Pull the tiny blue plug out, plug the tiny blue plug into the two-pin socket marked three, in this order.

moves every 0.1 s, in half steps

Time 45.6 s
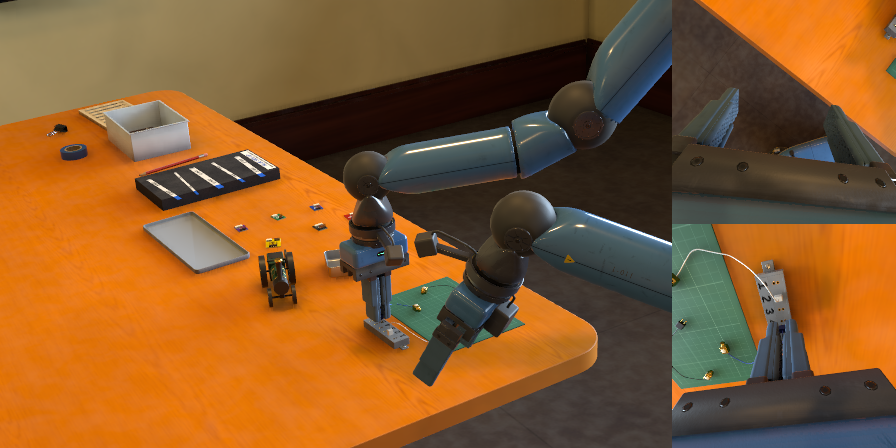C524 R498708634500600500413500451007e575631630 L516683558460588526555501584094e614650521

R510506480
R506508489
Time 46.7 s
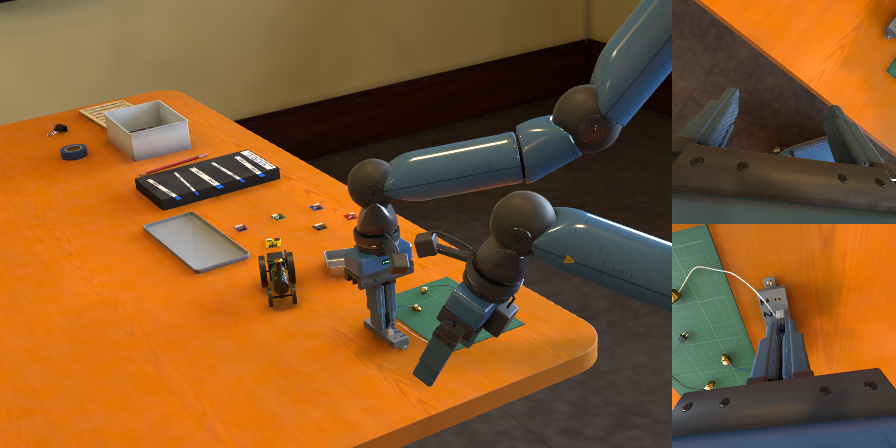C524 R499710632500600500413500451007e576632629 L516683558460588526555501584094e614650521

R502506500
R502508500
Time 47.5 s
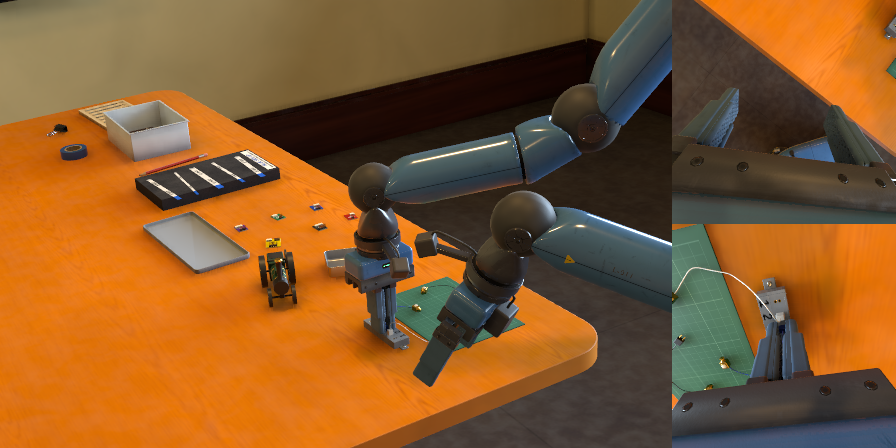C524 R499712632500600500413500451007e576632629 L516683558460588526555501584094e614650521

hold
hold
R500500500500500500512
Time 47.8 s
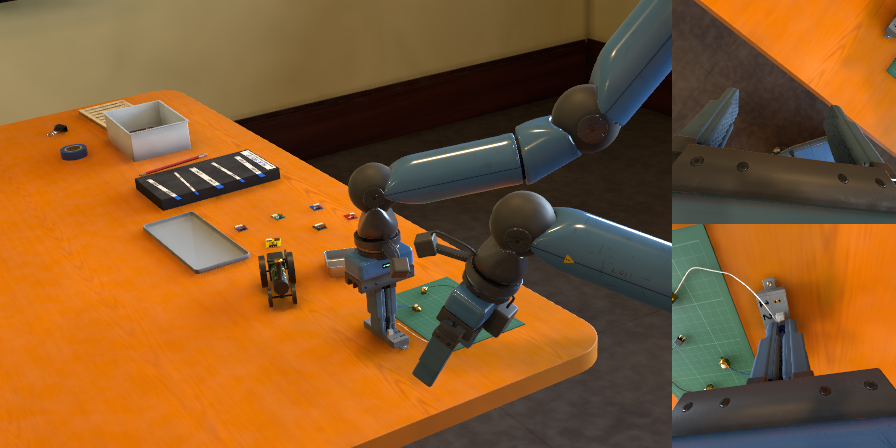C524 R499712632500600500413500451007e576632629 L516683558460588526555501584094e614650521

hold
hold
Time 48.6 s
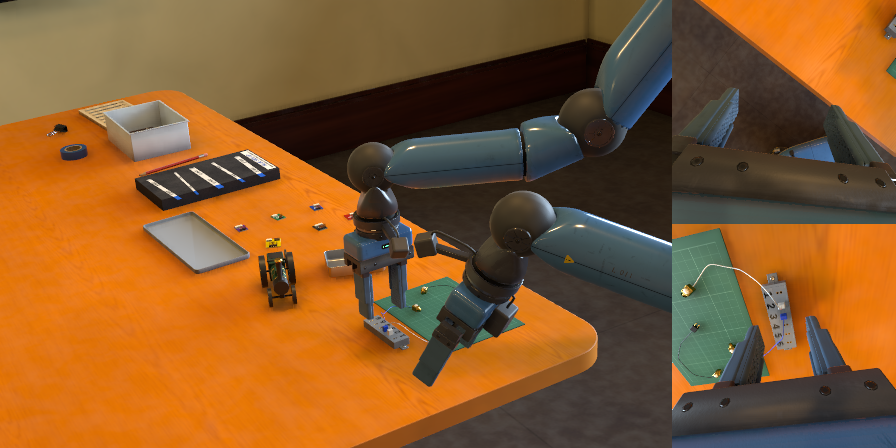C524 R499704632500600500413500451047e578633629 L516683558460588526555501584094e614650521

R500424500
R500438500
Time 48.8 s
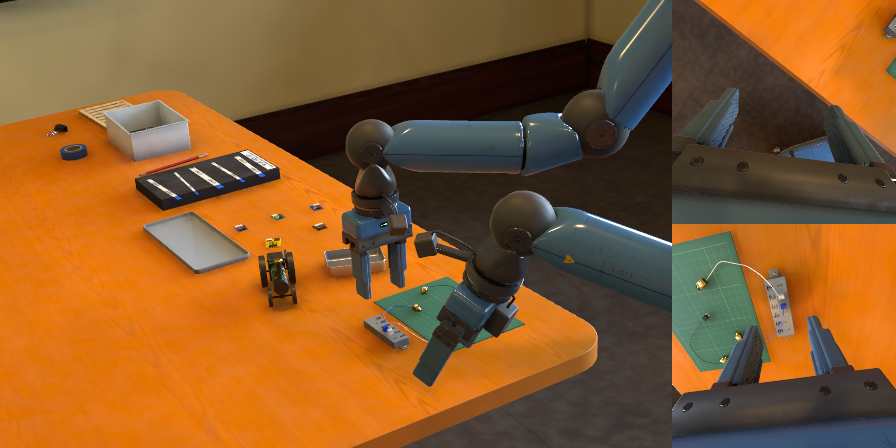C524 R499694632500600500413500451050e579634629 L516683558460588526555501584094e614650521

R500464500
hold
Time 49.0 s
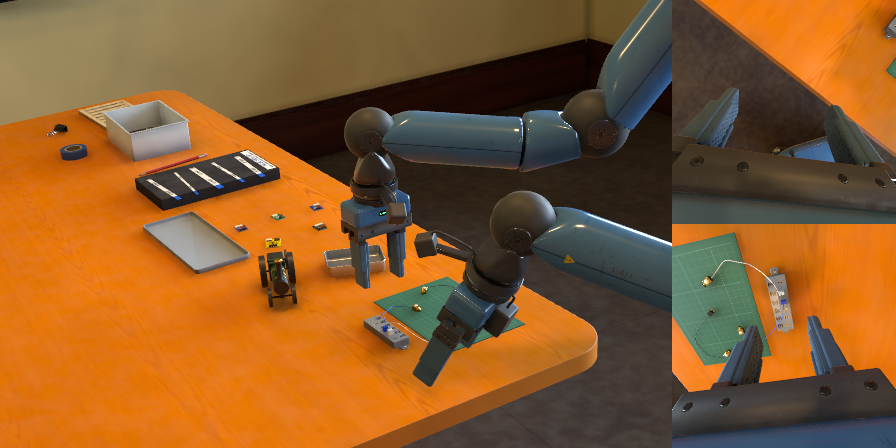C524 R499691632500600500413500451050e579634629 L516683558460588526555501584094e614650521

hold
hold
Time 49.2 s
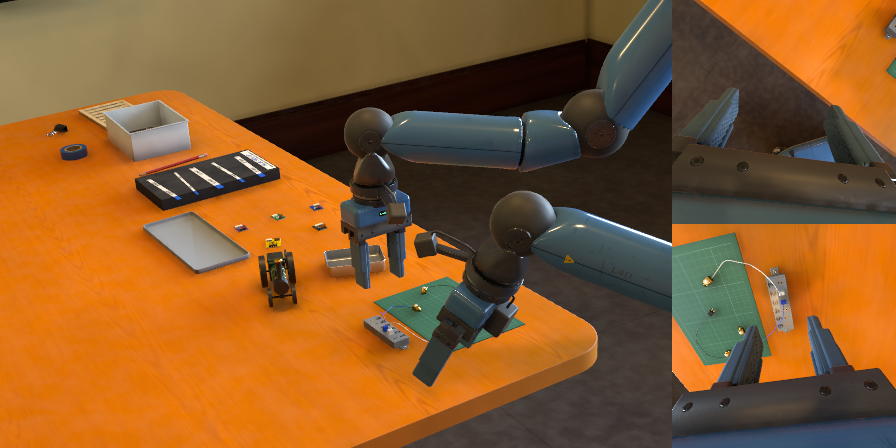C524 R499691632500600500413500451050e579634629 L516683558460588526555501584094e614650521

hold
hold
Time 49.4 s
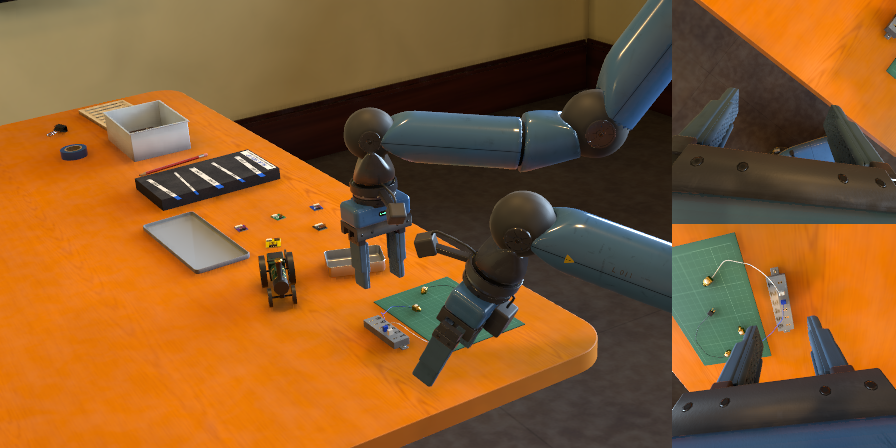C524 R499691632500600500413500451050e579634629 L516683558460588526555501584094e614650521

hold
hold
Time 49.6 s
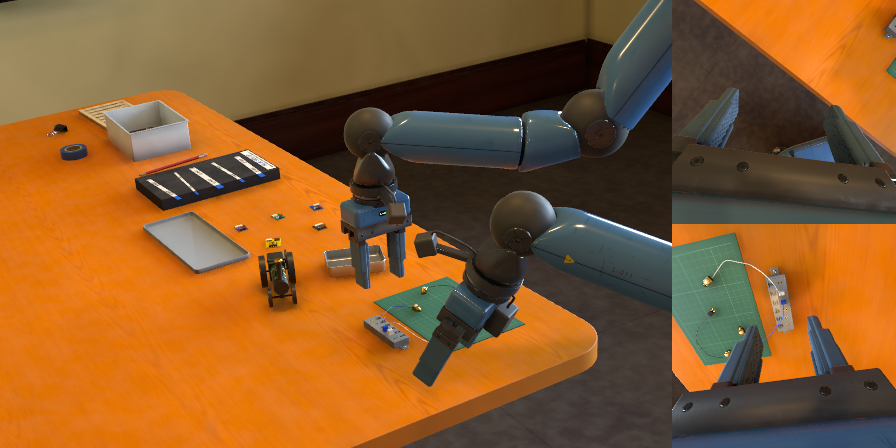C524 R499691632500600500413500451050e579634629 L516683558460588526555501584094e614650521

hold
hold
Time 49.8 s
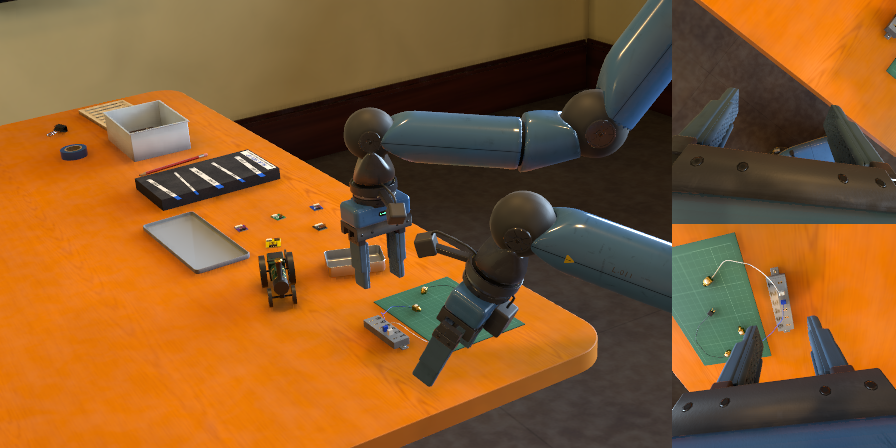C524 R499691632500600500413500451050e579634629 L516683558460588526555501584094e614650521

done
